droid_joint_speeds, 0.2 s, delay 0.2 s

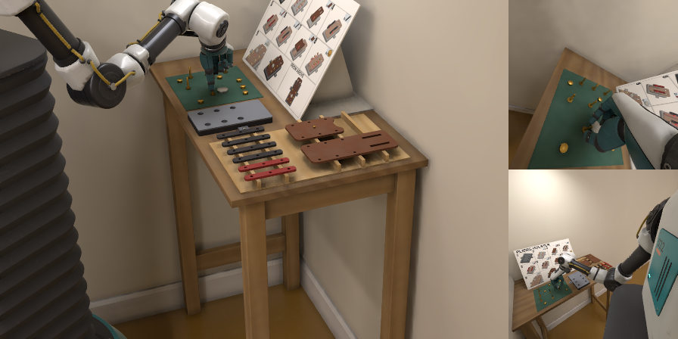R joints 21 10 89 31 -79 -34, 534 -233 30, 0 0 -100, 81 58 0, 6, tips 15 32 124, 16 61 125, 6 44 74, -10 40 66, -22 39 60. Torso joints 438. Base. Camera -893 -1463 851, 69 53 -50, 60 -80 -4

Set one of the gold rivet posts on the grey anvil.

[0.00, 0.00, -0.01, 0.00, 0.01, 0.00, 1.00, 0.003, 0.030, 0.002, 0.003, -0.027, -0.001, 0.000, 0.000, 0.000, 0.000, 0.000, 0.000, 0.000, 0.000, 0.000, 0.000, 0.000, 0.000, 0.00]
